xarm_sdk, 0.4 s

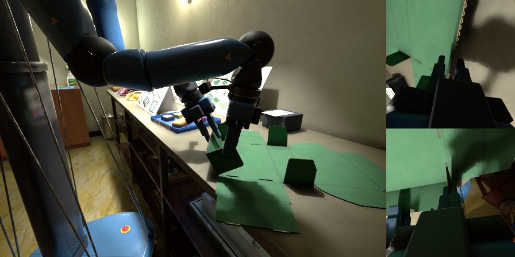R 530 -182 79, -16 3 -99, -16 -99 0, 2. L 503 -30 56, 49 -9 -87, -85 14 -50, 24. Base. Camera 457 -604 272, -3 95 -32, 100 3 0
right.set_servo_cartesian([530.2, -182.3, 79.3, -179.9, 9.5, -9.4])
right.set_gripper_position(16)
left.set_servo_cartesian([502.5, -29.6, 56.2, -150.0, -0.2, -99.5])
left.set_gripper_position(217)
base.move(0.0, 0.0, 0.0)

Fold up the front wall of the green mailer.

right.set_servo_cartesian([530.1, -182.2, 78.8, -179.9, 9.9, -9.3])
right.set_gripper_position(0)
left.set_servo_cartesian([501.9, -29.8, 55.8, -150.1, -0.2, -99.5])
left.set_gripper_position(0)
base.move(0.0, -0.1, 0.0)
